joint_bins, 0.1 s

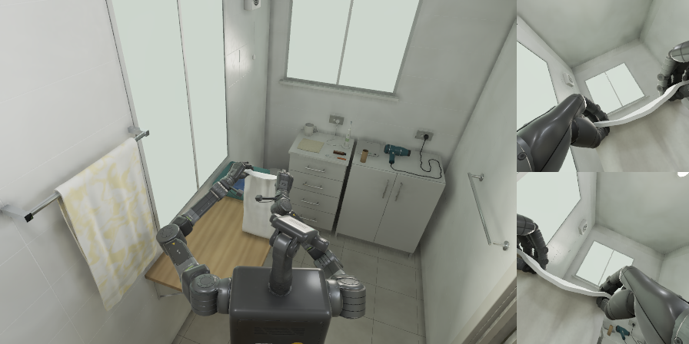R joints 54 4 -42 91 -34 -63 62, 662 -32 452, 87 0 -49, 48 -17 86, 0, tips 17 47 122, 21 60 126, 4 57 124, -13 52 122, -28 55 109. L joints 77 36 -70 74 41 -2 44, 714 113 452, 67 -55 -49, -48 17 -86, 0, tips 16 -46 122, 23 -57 126, 4 -53 124, -12 -50 122, -27 -52 109. Torso joints 390. Base. Camera -565 79 1356, 82 -1 -58, 1 -100 3

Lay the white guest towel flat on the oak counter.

121 128 126 134 124 125 129 0 128 128 128 128 128 128 128 128 128 128 128 128 128 128 128 118 132 137 138 124 122 126 0 128 128 128 128 128 128 128 128 128 128 128 128 128 128 128 128 128 128 128
